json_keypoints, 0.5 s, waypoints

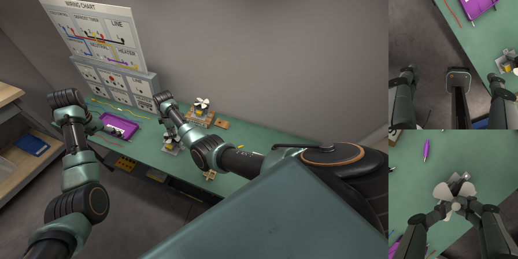R 602 -178 956, -6 0 -100, -99 15 6, 4, tips 0 -9 143, 12 13 145, -12 11 145. L 617 119 1078, 0 0 -100, 0 -100 0, 126, tips 0 75 145, 12 -74 147, -12 -74 147. Base. Camera 115 -36 1622, 53 -31 -79, -51 -86 0
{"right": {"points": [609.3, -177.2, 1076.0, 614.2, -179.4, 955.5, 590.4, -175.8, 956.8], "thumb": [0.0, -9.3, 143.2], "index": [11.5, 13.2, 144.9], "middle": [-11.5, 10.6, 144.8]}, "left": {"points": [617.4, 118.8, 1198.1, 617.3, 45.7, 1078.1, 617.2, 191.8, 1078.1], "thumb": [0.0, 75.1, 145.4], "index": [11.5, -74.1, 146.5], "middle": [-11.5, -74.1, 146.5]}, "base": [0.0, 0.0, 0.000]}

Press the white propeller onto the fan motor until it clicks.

{"right": {"points": [608.5, -179.0, 1081.0, 610.6, -180.3, 960.6, 590.8, -177.3, 961.9], "thumb": [0.0, 20.3, 123.8], "index": [11.5, -13.9, 132.3], "middle": [-11.5, -13.6, 132.4]}, "left": {"points": [619.3, 117.1, 1198.0, 619.1, 44.3, 1077.8, 619.0, 190.4, 1078.1]}, "base": [0.5, 0.2, 0.000]}
